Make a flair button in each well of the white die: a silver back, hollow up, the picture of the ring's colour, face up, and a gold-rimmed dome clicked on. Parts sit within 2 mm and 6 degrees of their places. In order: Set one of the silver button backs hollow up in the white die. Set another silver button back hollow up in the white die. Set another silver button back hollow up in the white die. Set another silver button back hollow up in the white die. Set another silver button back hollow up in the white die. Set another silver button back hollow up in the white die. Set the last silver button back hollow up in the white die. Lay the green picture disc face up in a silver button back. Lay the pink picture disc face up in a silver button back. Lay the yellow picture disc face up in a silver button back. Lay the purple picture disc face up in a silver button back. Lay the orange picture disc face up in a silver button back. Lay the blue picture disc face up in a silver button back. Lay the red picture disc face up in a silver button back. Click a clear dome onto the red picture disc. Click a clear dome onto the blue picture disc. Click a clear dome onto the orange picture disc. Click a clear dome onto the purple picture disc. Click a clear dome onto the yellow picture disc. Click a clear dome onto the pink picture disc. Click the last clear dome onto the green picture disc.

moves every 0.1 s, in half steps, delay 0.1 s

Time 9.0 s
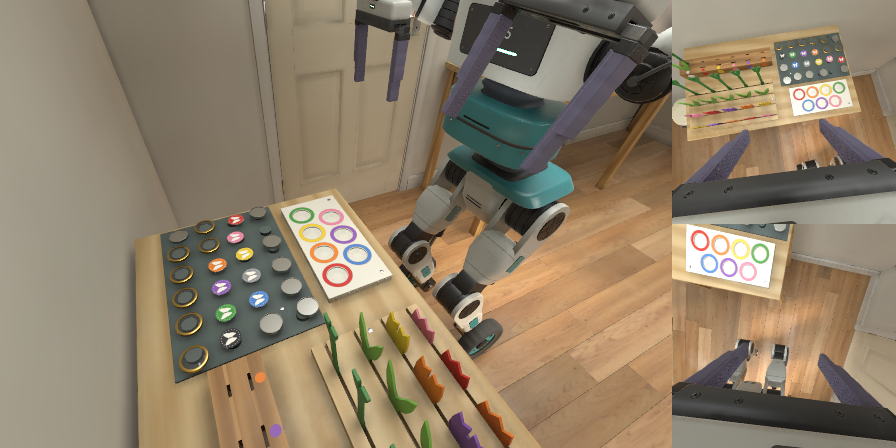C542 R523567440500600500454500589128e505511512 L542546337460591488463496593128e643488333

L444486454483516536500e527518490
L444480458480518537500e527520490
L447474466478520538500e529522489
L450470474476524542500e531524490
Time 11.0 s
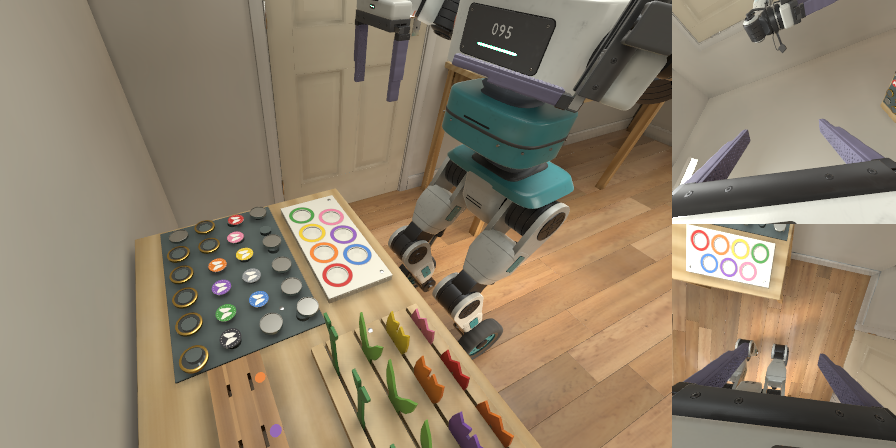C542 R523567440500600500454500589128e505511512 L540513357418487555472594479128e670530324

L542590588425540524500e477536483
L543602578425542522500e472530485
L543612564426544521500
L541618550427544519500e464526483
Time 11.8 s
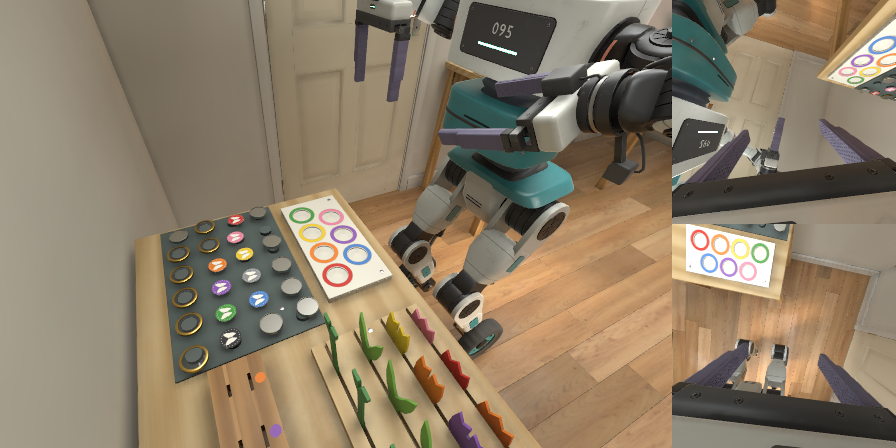C542 R523567440500600500454500589128e505510512 L558561379463551578420525446128e657539318

L532600464437540503500e464494487
Re500502500 L527586451439538502500e465490490
L525574441444536498500e468488494
L523560433446532497500e471486495
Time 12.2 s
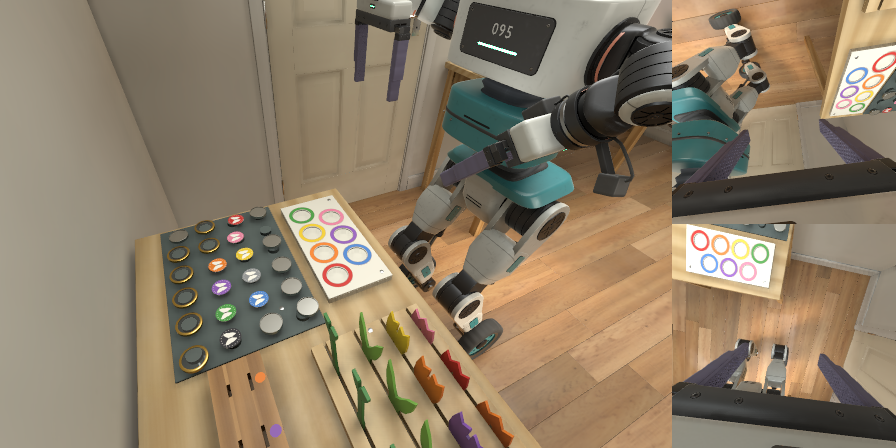C542 R523567440500600500454500589128e506510512 L565580369482581555406502466128e650537316

L519548432451528497500e473486496
L516536432456526495500e475482497
L512526433459522494500e479480497
L510516436462518496500e483484499
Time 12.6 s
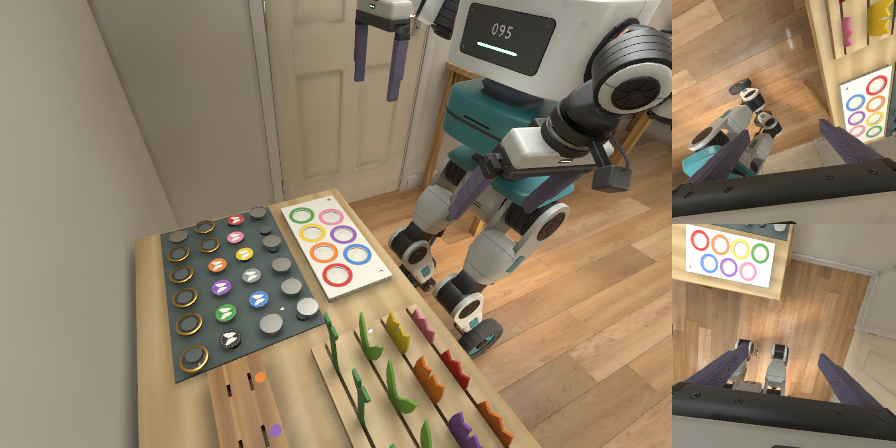C542 R523567440500600500454500589128e506510512 L568588355492595530401497484128e646535315

L509510443467516495500e485486499
L508504451472514494500e483488499
L505500461478510494500e485490499
L504500469484506497500e496490500
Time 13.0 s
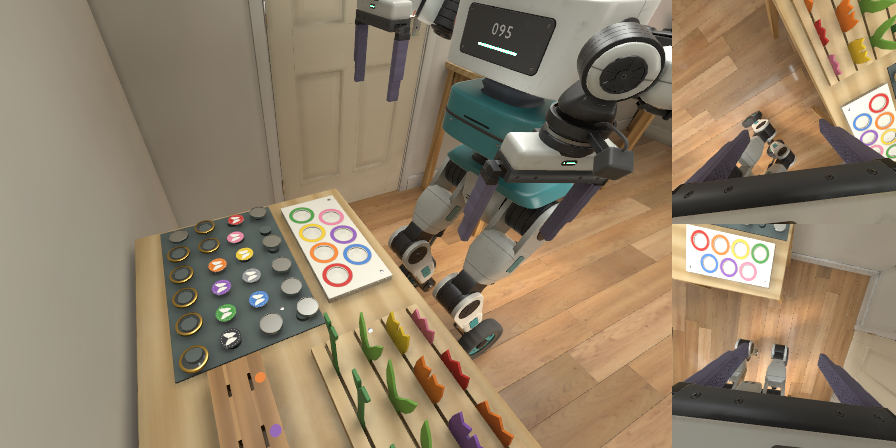C542 R523567440500600500454500589128e506510512 L570590342499600506400499497128e642531315

L504500478487504499500
L501498487492504498500
hold
hold
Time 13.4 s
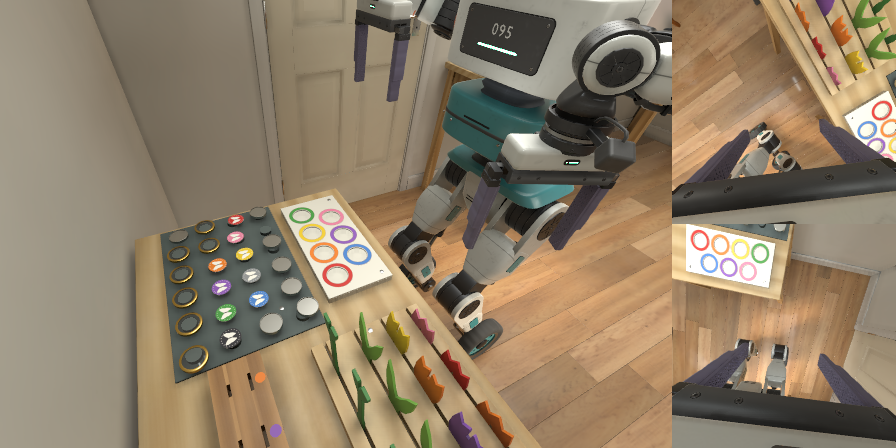C542 R523567440500600500454500589128e506510512 L570590339500600500400500500128e641530315

hold
B503500497
B513500486
B527499471
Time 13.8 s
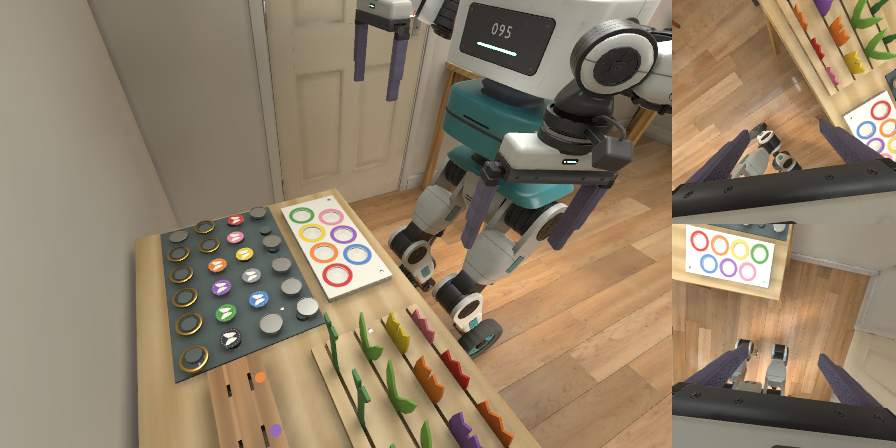C542 R522567441500600500455500589128e505510513 L567590339500600500400500502128e637530313

B541498456
R496502500 L494502499 B551498445
B557497439
R499500502 B557497439
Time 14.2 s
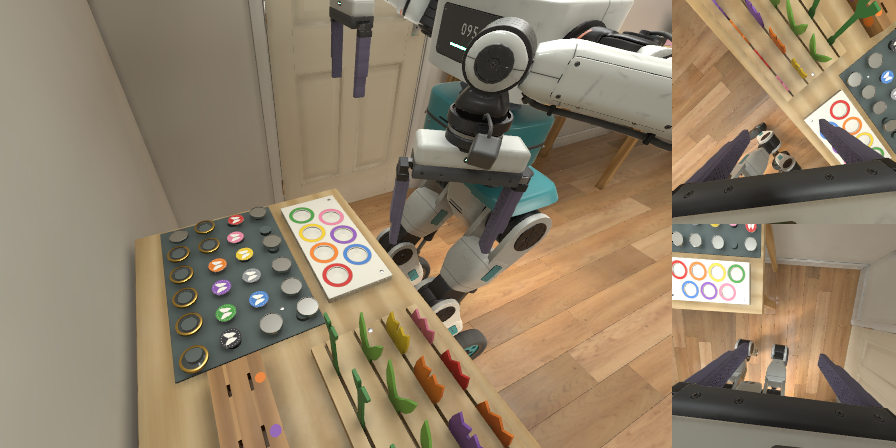C542 R504567446500600500468500595128e499510519 L535590339500600500401500515128e608530306

B553497443
B545498451
B534499463
R503500499 B520499478
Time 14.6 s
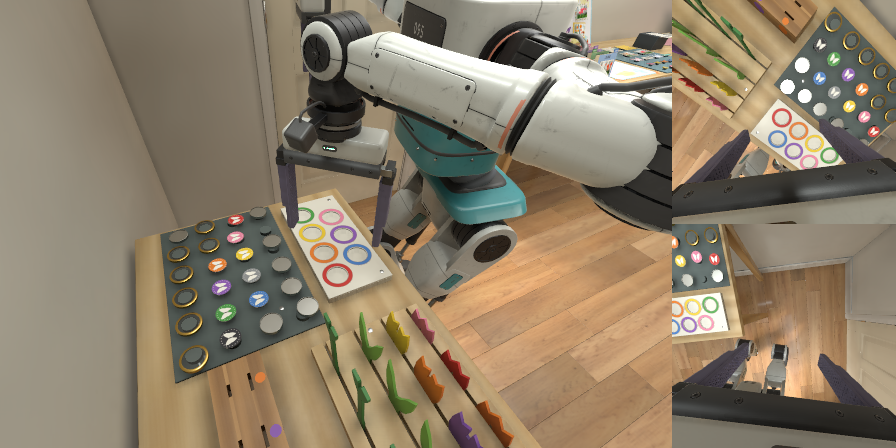C542 R483567457500600500485500599128e490511531 L495590346501600500405501532128e554530300

L504500500
L505498498
R503498499
L500500500
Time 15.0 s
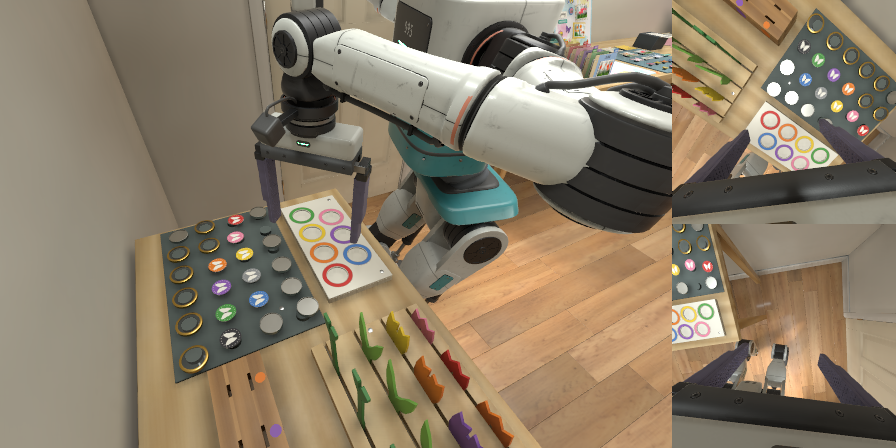C542 R482567458500600500486500599128e490511532 L493590347500600500406500533128e551530300

hold
hold
hold
L490514484500500500460
L480528468500500500460
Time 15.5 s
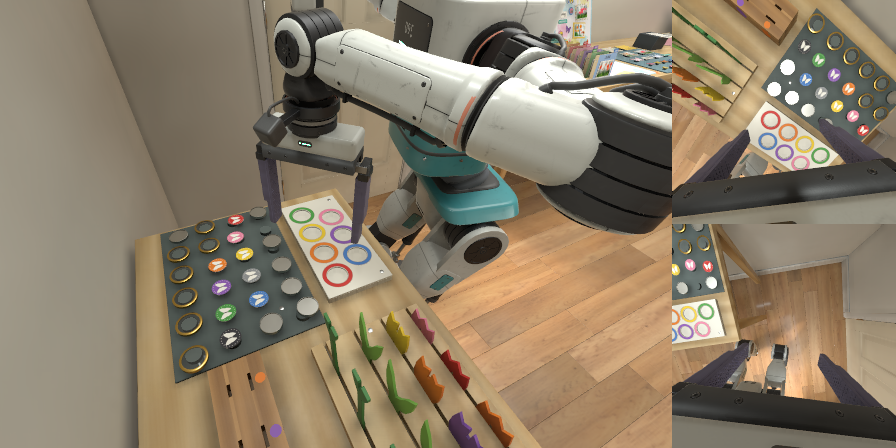C542 R482567458500600500486500599128e490510532 L492590346500600500406500533128e551531300

L469542452500500500460
L462552440
L458556434
L460556435499502502460
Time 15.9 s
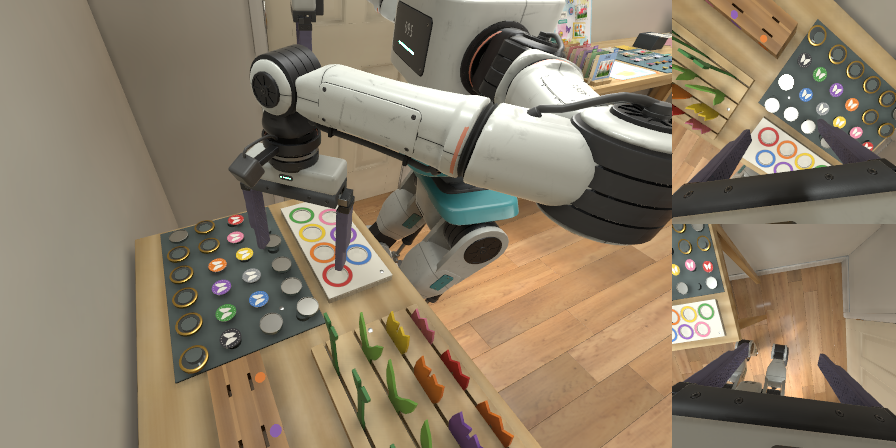C542 R482567458500600500486500599128e490510532 L485600335501600500406500533101e551534300

L464552441499502502460
L467544449499500502475
L474532461
L481522474
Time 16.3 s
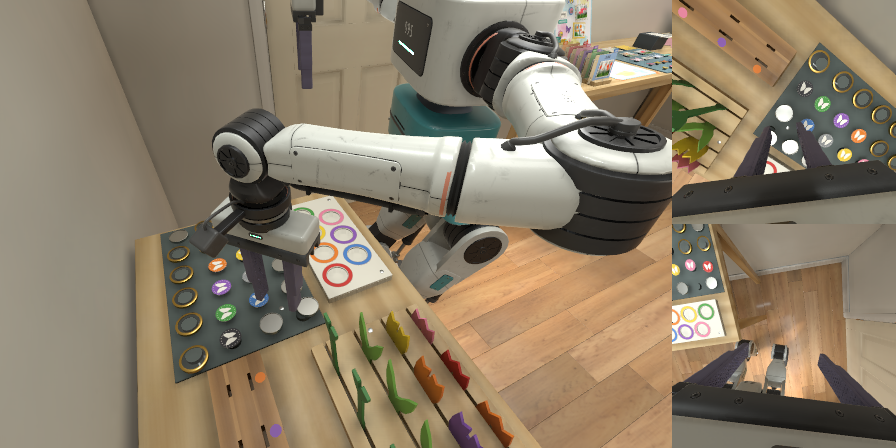C542 R482567458500600500486500599128e490510532 L478610324500600501406500534046e549536300

L491514487
L497508496
hold
hold
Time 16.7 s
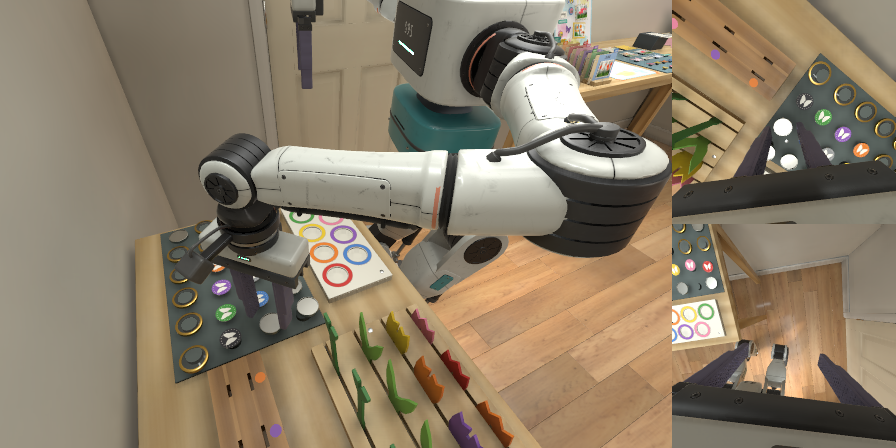C542 R482567458500600500486500599128e490510532 L476614320500600500406500534046e548537301

L500500500
hold
L500502500
L501510498
L502520496
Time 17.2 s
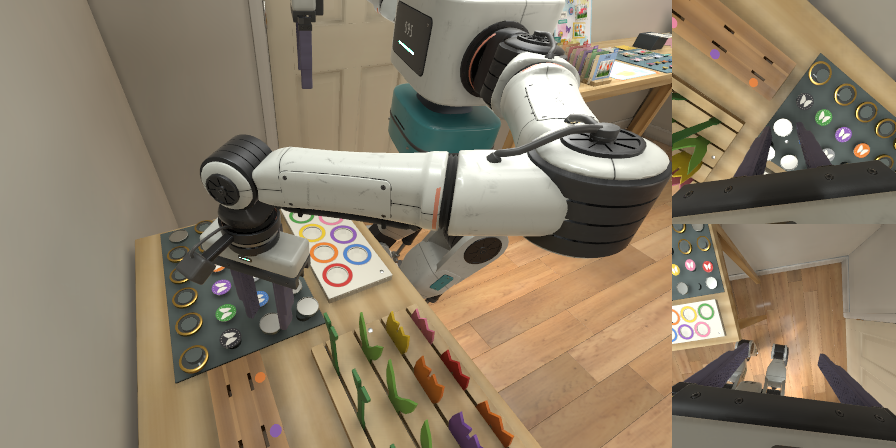C542 R482567458500600500486500599128e490510532 L476615320500600500406500534046e548537301

L501518498
L500510500
L500504500
hold
